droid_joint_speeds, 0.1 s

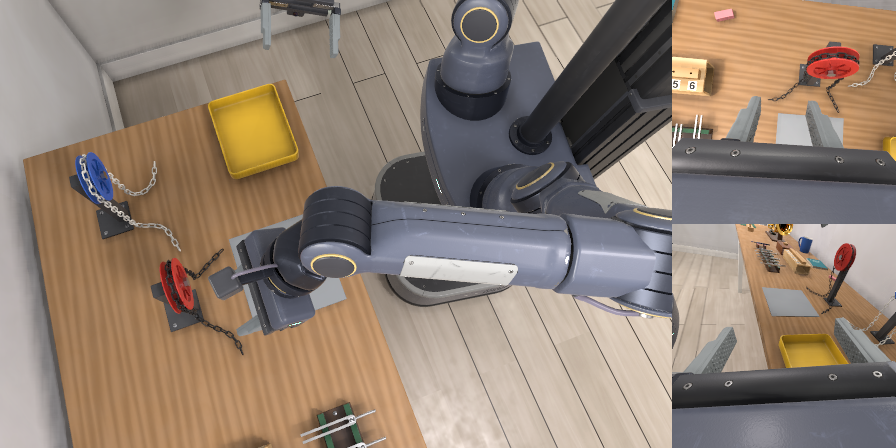R joints 32 17 12 109 56 76 34, 423 -157 961, 17 96 -22, 95 -10 30, 110. L joints 28 16 44 82 133 -60 29, 575 290 1041, 58 9 -81, 16 -99 0, 50. Torso joints 372. Camera 472 399 1658, -6 -30 -95, -98 19 0

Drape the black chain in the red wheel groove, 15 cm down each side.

[0.00, 0.00, 0.00, 0.00, 0.00, 0.00, 0.00, 0.00, 0.02, -0.08, 0.02, 0.00, 0.07, -0.05, -0.04, 0.55, 0.000]
